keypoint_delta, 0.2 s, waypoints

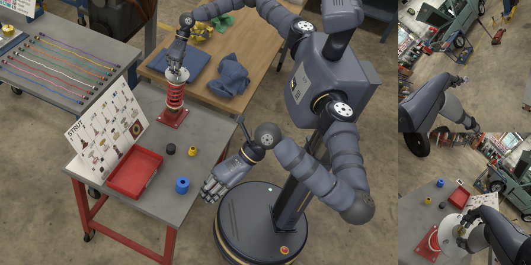R 37 1194 1403, 1 100 1, -39 2 -92, 28, tips 15 25 124, 24 69 125, 6 68 125, -10 40 65, -21 38 58. L 172 961 626, 0 100 0, 87 0 50, 96, tips 15 12 123, 21 -106 124, 4 -106 125, -13 -107 122, -28 -104 102. Base. Camera 1512, 9 76 65, 99 -11 0

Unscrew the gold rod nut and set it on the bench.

R500500501509501486490500508t500500500i500500500m500500500r500500500l500500501 L499500499 B500500500
